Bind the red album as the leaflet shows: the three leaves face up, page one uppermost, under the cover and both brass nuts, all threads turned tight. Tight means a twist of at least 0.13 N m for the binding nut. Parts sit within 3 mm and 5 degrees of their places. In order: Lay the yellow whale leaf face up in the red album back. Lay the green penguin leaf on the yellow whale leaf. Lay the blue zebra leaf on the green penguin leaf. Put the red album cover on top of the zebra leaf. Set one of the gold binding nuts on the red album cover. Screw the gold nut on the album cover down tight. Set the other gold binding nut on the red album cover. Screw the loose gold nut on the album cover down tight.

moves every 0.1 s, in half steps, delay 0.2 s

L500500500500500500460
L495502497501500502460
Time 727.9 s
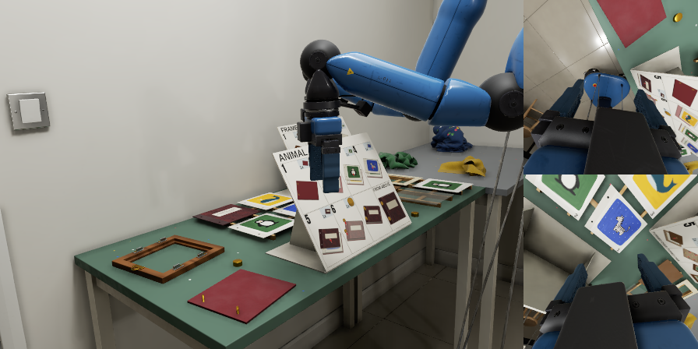C512 R541552584500600500488500599094e605518545 L528550453500600500488500599094e602512433

L485504492503500503460
L469510484505500505500
L450514477507502509500
L431520469510502512460
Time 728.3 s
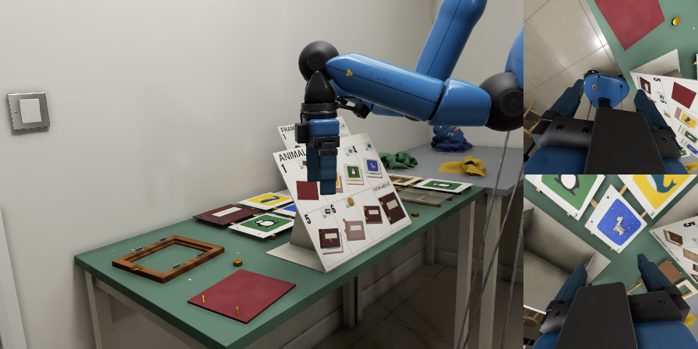C512 R541552585500600500488500599094e605518545 L523551451497600503488497599073e601512432

L419524462511502516467
L409526457511502518500
L407528457513502517500
L407526457514500519500
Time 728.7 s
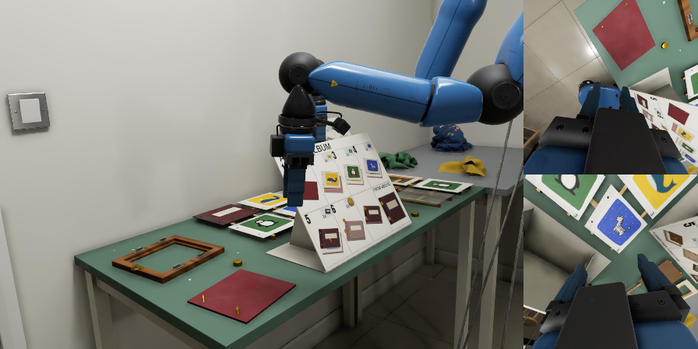C512 R541552584500600500488500599094e605518545 L504557442487598511491488599033e593507428

L409526457514500519500
L418522460511502518500
L428518466510502514500
L446514476507500510500
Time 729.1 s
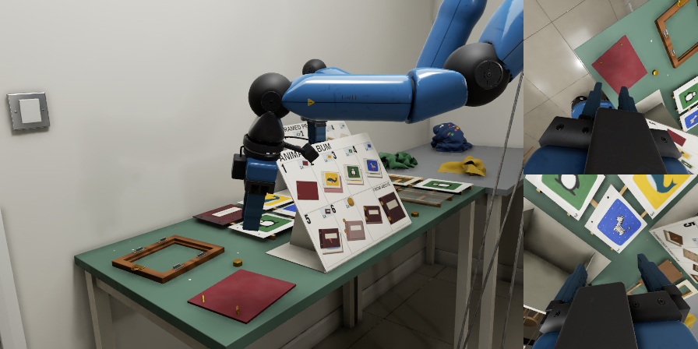C512 R541552584500600500488500599094e605518545 L485563433475595521494477597033e581498422

L464508483505500509500
L483504490
hold
hold
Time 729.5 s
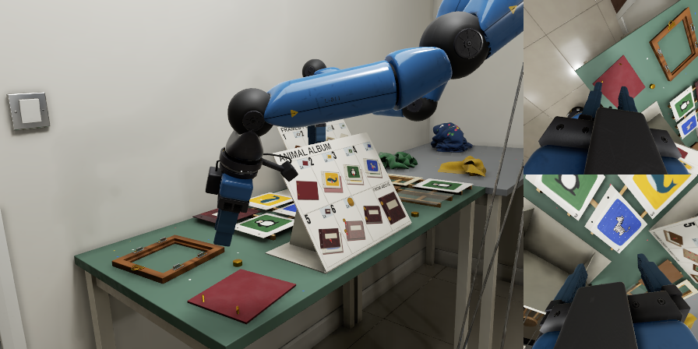C512 R541552584500600500488500599094e605518545 L478565430471593524495474596033e573488419

hold
hold
B501499497
B503498489
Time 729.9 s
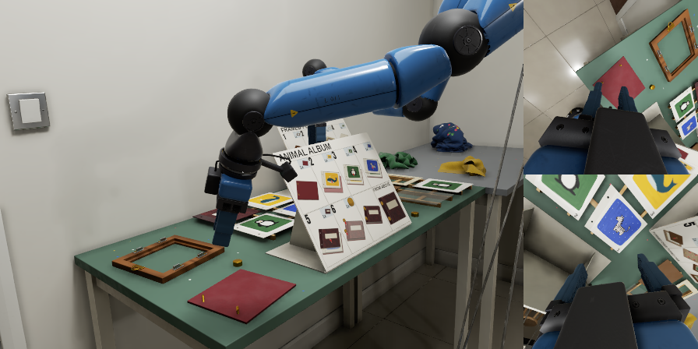C512 R541552585500600500488500599094e605518545 L479565430470593523495474596033e573488419

B505496479
B507493468
B510491458
L498500505 B512489449
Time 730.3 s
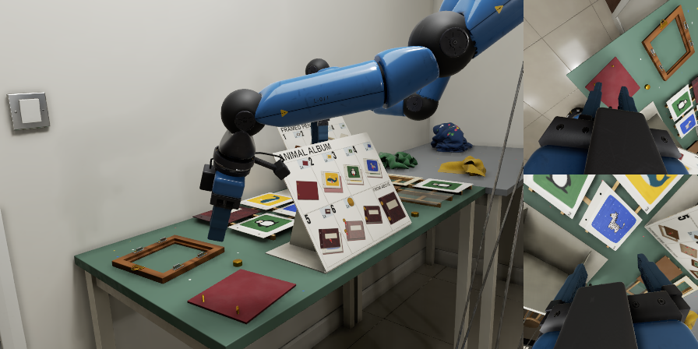C512 R546552593500600500494500600094e607518550 L474565442472593525501474597033e567488426

B513487441
B514486435
B516485430
B517484426
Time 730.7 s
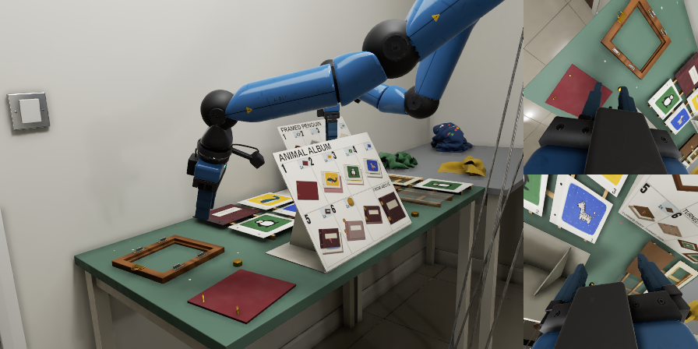C512 R564552620500600500515500599094e615518563 L463565487478593530521474594033e553488448

B517483423
B517483422
B517483424
B517484426
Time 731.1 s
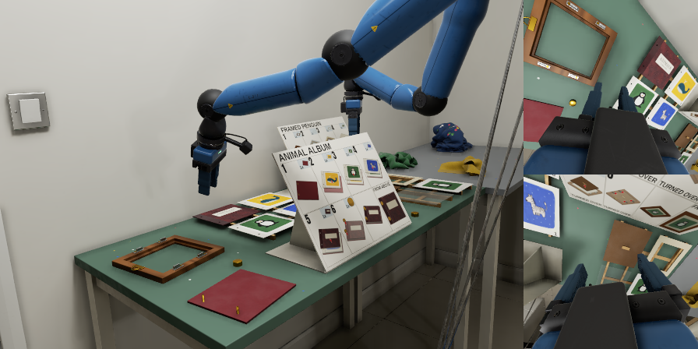C512 R592552645500600500538500593094e628518577 L463565540486593535543474587033e541488480

B516485430
B514486436
B512487443
B511489450
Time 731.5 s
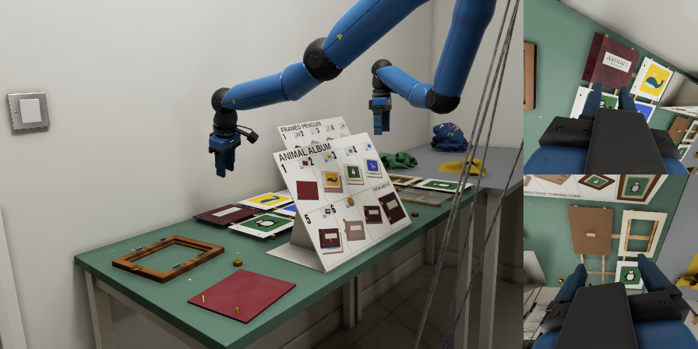C512 R618552660500600500554500584094e643518588 L471565581492593537558474577033e537488512

B510492459
B507494469
B505496479
B503498490
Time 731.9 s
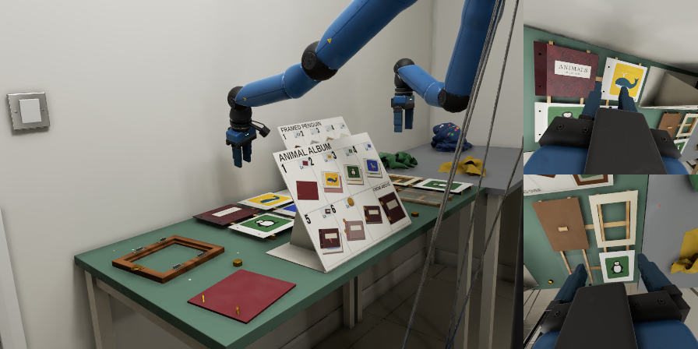C512 R639552668500600500565500576094e653518592 L483565609497593537568475569033e538488531

R500496496
hold
hold
hold
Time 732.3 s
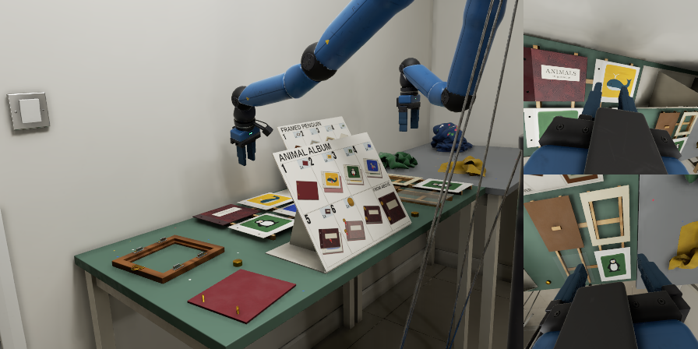C512 R641552668500600500566500575094e654518593 L484565611498593537569474568033e538488533

hold
R491502496
R475502488501500503500
R455504478503500504500 L501502498
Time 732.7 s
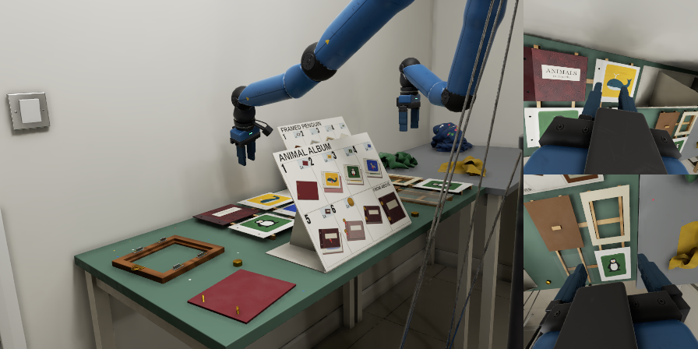C512 R640552667500600500566500575094e654518593 L484565611498593538569474568033e538488533

R437506469503502504500 L502504496
R418508459504502506500 L502504496
R404512455505502507500 L502504496
R397512451505502507500 L502504496
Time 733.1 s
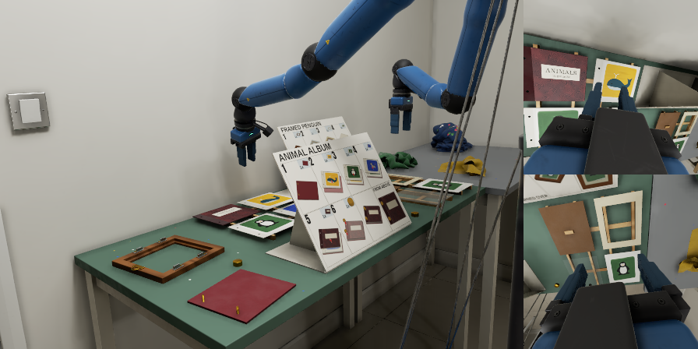C512 R626554661497600502567501574094e651520587 L484566611498593538569474568033e538488533

R395512450505502509500 L501504498498500499500
R395512450504502511500 L501504498
R396512449505502509500 L503504499
R396512449505502509500 L504506497
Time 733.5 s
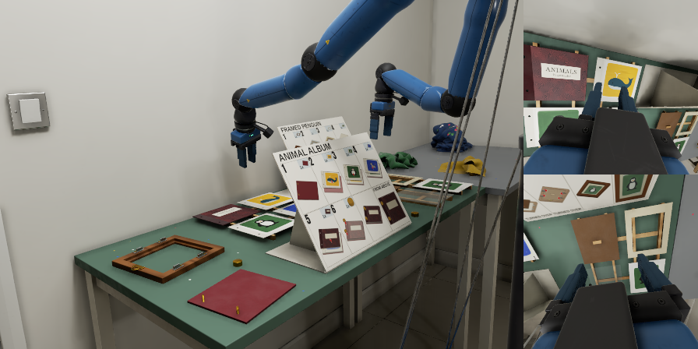C512 R600557648491599507568502573094e648521581 L484567610498593537569475568033e538488533

R395512450505500509500 L502504496
R395512450505500509500 L502504496
R393512450505502509500 L502504496
R392512451502502510500 L503504499499500497500
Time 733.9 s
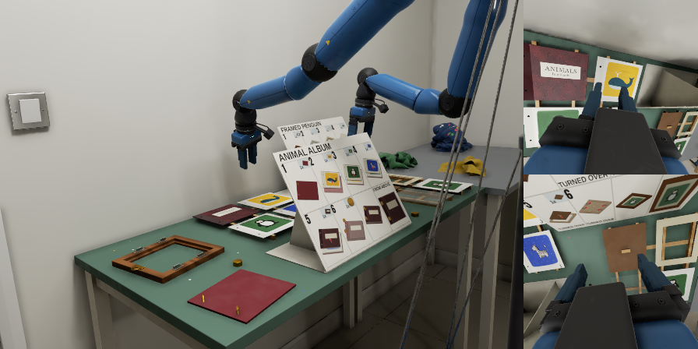C512 R577560637485598510569503573094e643521578 L485568609498593537569475568033e539489533

R394510452502502510500 L503506499
R394510452505502509500 L501504498
R395512450505502509500 L503506495
R396510449505502509500 L502504496
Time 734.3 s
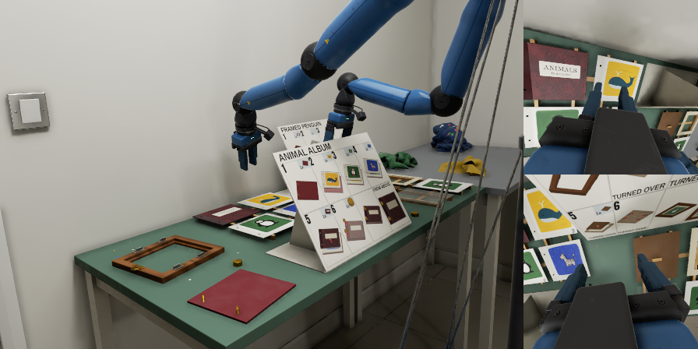C512 R557562627480597513570505572094e635519578 L485569609499593536568474568033e538488533

R395510450505500509500 L504504497
R397510456505500509500 L504504497
R403510466505502509500 L504506497
R415510483503502508500
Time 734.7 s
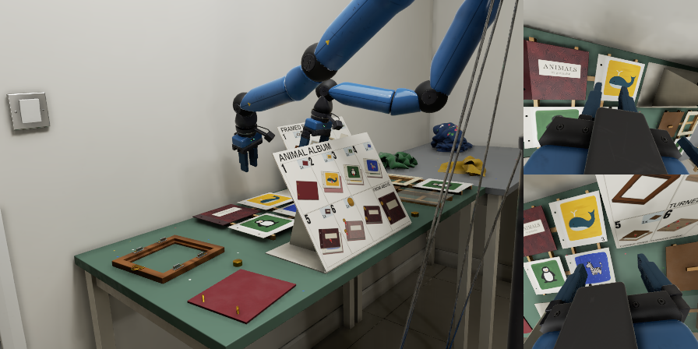C512 R534565616475595516570506571094e622515577 L486570608499593536568474568033e538489533

R427510499502500505500 L501502498498500499500
R439510519502500505500
R449510535 L502502501
R456510543503500504500
